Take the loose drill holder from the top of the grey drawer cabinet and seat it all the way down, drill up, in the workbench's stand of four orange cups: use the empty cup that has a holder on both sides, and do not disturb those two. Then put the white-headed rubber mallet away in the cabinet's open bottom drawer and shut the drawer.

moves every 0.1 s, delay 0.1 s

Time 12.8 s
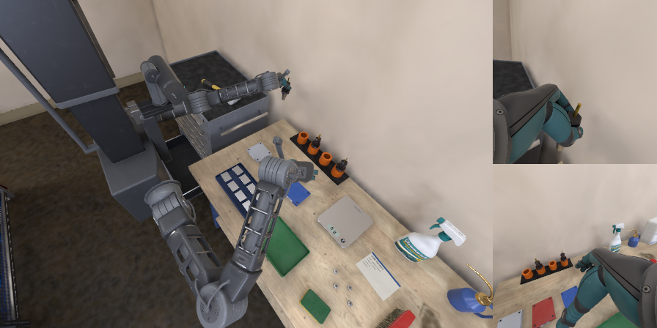C555 R550652349496580560600508496096t515488623i521606624m504606625r487607622e493662252 L567674495574564519524500403003t516468623i517446624m506454563r490457556e452676457

B503426498
B503429498
B503431497
B503434497
B503436498
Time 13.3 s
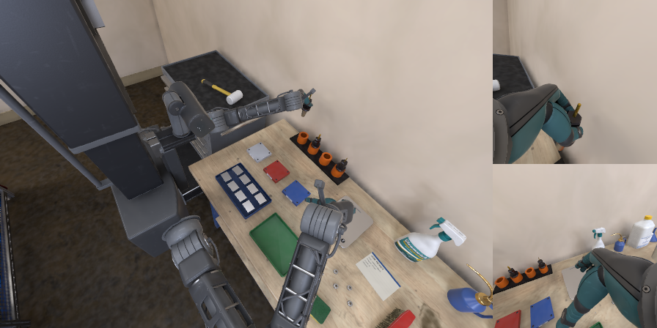C555 R571652317496580560600508495096t515488623i521606624m504606625r487607622e514662220 L590674462575564518523500403003t516468623i517446624m506454563r490457556e475676426

B503440498
B503443498
B503446498
B503450498
Lt506468485i505527485 B503454498
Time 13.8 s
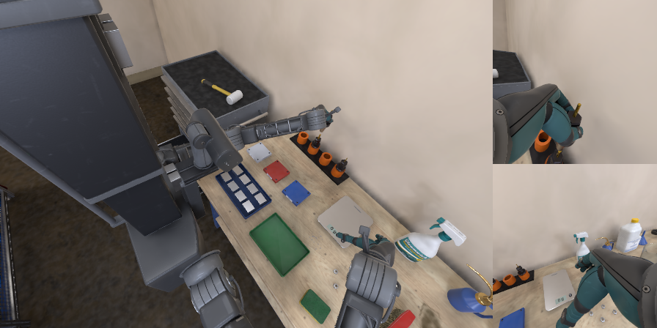C555 R589652290497580560599508494096t515488623i521606624m504606625r487607622e531662194 L609674436575564517523500403003t516468623i517446624m506454563r490457556e493676400

B502458499
B502462499
B502467499
B502472499
B501477499
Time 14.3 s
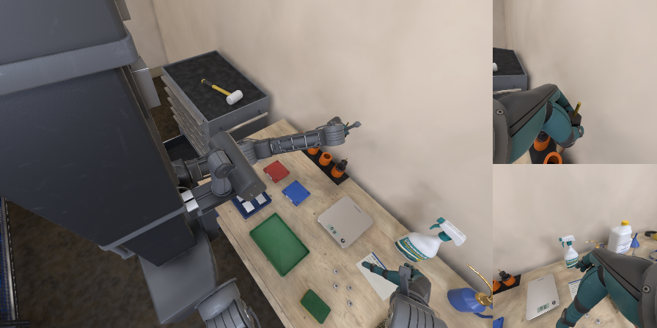C555 R601652272497580560599508494096t515488623i521606624m504606625r487607622e543662176 L622674417575564517522500402003t518468622i517446623m506454562r490457556e506676382

B501481499
B501486500
B501491500
B500496500
Lt503469486
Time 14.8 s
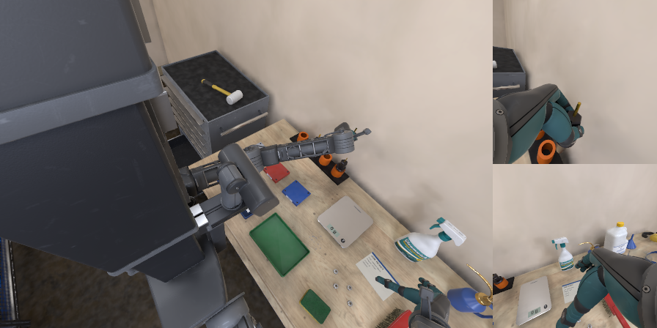C555 R607652264497580560599508494096t515488623i521606624m504606625r487607622e548662168 L628674409575564517522500402003t518468622i517446623m506454562r490457556e511676375

hold
hold
hold
hold
hold
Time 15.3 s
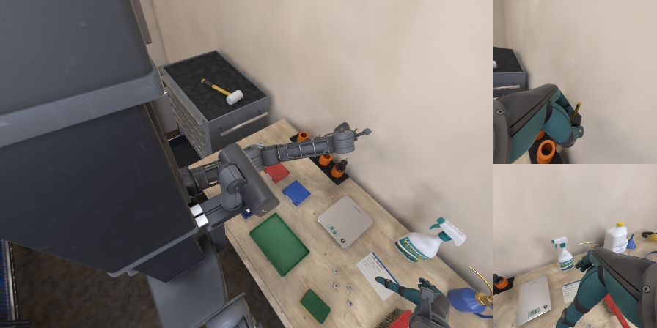C555 R606652264497580560599508494096t515488623i521606624m504606625r487607622e548662168 L627674410575564517522500402003t518468622i517446623m506454562r490457556e511676375

L495504511
L490510522
L486521530t502468486
L487529528
L491540519
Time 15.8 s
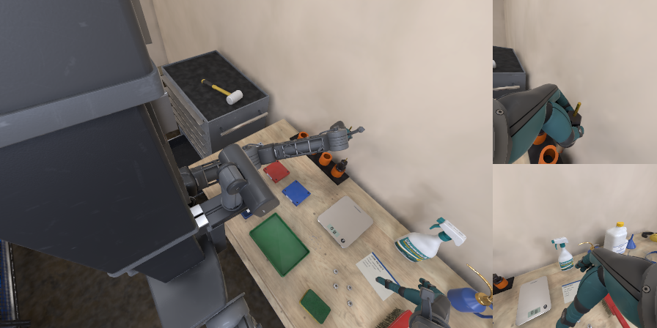C555 R606652264497580560599508494096t515488623i521606624m504606625r487607622e548662168 L624679417575564517522500402003t518468622i517446623m506454562r490457556e508681381

L496544508
L500540501
L501532500e494515502
L500526501e496511502
L500525501e496511501
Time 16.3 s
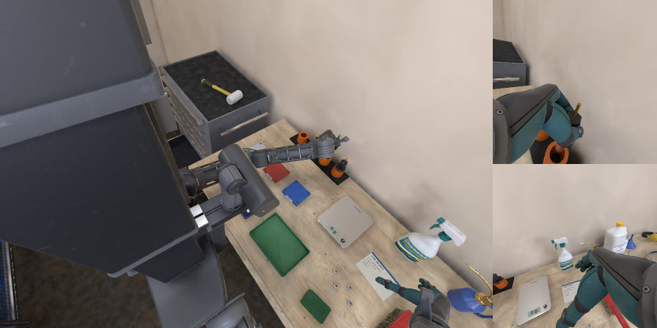C555 R606652264497580560599508494096t515488623i521606624m504606625r487607622e548662168 L622699421575564517522500402003t517468622i517446623m506454562r490457556e504694385

L500524500
L500522500
L500519501
L500516501
L500515500
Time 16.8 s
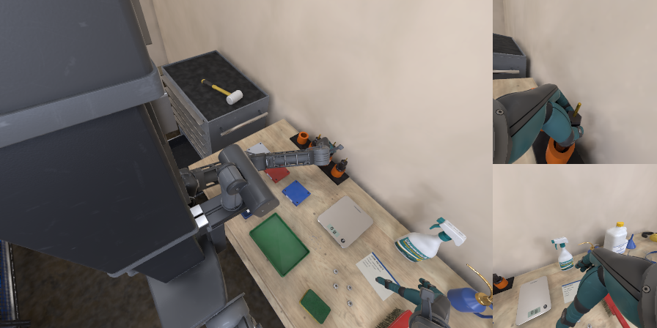C555 R606652264497580560599508494096t515488623i521606624m504606625r487607622e548661168 L622712422575564517522500402003t517468622i517446623m506454562r490457556e502699385

L500513500
L500508501
L500506502
hold
hold
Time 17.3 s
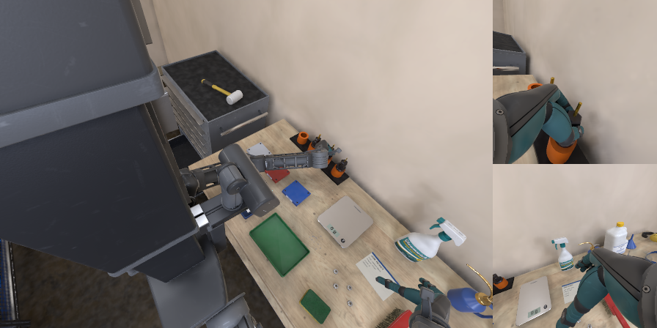C555 R607652264497580560599508494096t515488623i521606624m504606625r487607622e548662168 L622716421575564517522500402002t518468622i517447623m506454562r490457556e501701385

Lt500483494i502514494
L499506501t499500500i500501500m500500501
L499505501t500502500i500498500
L499504500t500503500i500497500
L498503500t499509501i499486501m500501503r500501502
Lt498520501i499475501m500501504r500502506
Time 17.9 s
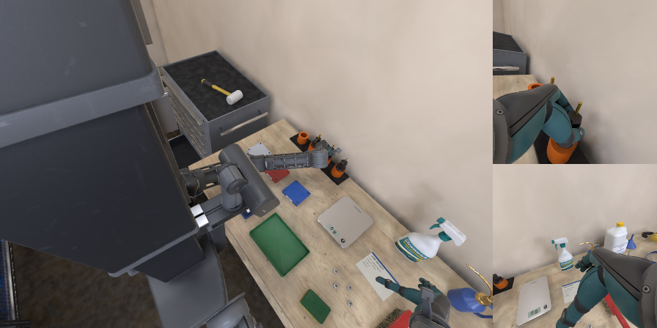C555 R607652264497580560599508494096t515488623i521606624m504606625r487607622e548662168 L622716422575564517522500402007t518471623i517444624m506454562r490457556e501702385

L499499500t498516501i499480501m500501506r500503507
L499498499t498507501m500502509r500502506
Li500497500m500501508r500500504
L498499499r500500503
L497497499t500499500m500500502
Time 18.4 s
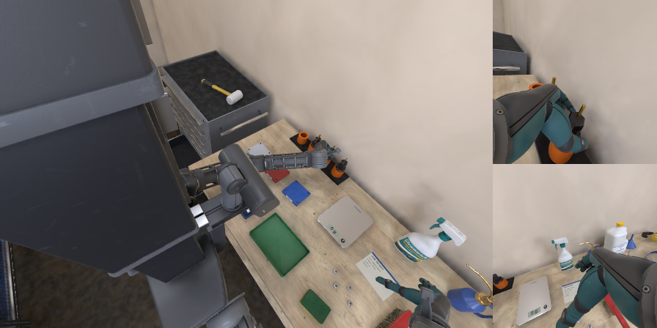C555 R607652264497580560599508494096t515488623i521606624m504606625r487607622e548662168 L621716421575564517522500402034t515488624i515421625m506457572r490460564e501702385

L495495499
L487487497
L478480495e483504518
L470473494
L465470493501501500500
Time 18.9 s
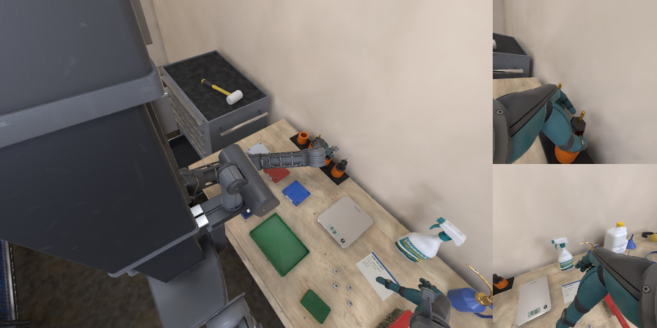C555 R607652264497580560599508494096t515488623i521606624m504606625r487607622e548662168 L616711420575564517522500402033t515486625i515420625m506456574r490460566e497704389

L462469492500504500500
L461470492500508501500
L462473492500513502500e467500526
L463475492501517503500
L466479493501520503500
